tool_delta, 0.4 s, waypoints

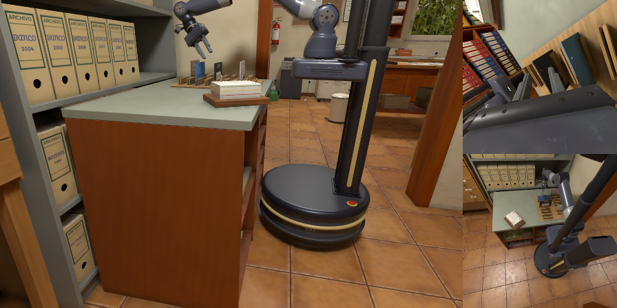R -116 33 1331, 51 80 -32, -70 60 38, 36. Base. Camera 968, 1 38 93, 100 -1 0

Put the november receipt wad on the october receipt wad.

R401589431460480486500 B500500500
